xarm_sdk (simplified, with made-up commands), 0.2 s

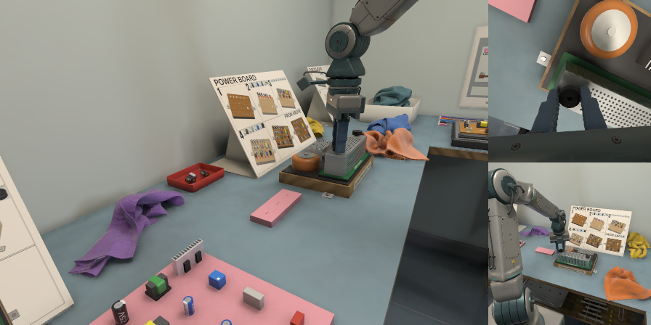R 495 30 910, 0 0 -100, 52 -86 0, 25. Base. Camera 309 660 1105, 56 -76 -35, -81 -58 -4
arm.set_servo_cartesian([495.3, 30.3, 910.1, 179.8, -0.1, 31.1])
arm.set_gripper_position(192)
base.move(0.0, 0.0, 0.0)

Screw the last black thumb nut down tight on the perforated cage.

arm.set_servo_cartesian([494.7, 30.7, 910.1, 180.0, -0.2, 2.5])
arm.set_gripper_position(124)
base.move(0.0, -0.1, 0.0)
